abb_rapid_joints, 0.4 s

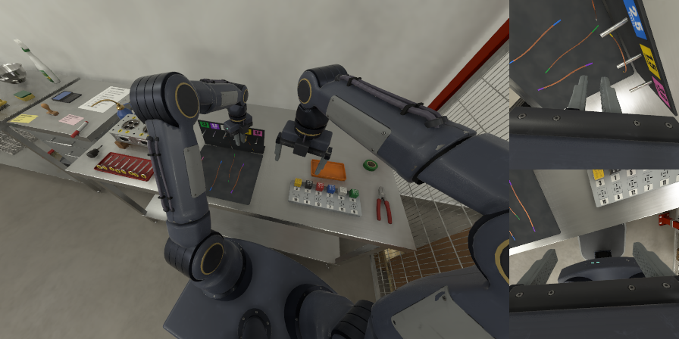R joints -54 29 -11 81 -9 84 46, 374 49 1160, 0 0 -100, 0 -100 0, 110. L joints -1 31 -13 82 -14 64 61, 517 324 1009, 1 0 -100, 91 -42 1, 18. Torso joints 541. Camera 40 32 1546, 54 25 -80, 42 -91 0
T_ROB_R: MoveAbsJ [-54.3,29.4,-10.8,80.9,-9.0,84.4,46.2], vmax, fine, tool0;
T_ROB_R: g_MoveTo 110.0;
T_ROB_L: MoveAbsJ [-0.6,30.6,-13.2,82.2,-14.4,64.4,60.7], vmax, fine, tool0;
T_ROB_L: g_MoveTo 18.0;
Set_torso [540.7];

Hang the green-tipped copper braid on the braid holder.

T_ROB_L: MoveAbsJ [3.5,27.3,-10.5,89.0,-17.3,60.6,42.9], vmax, fine, tool0;
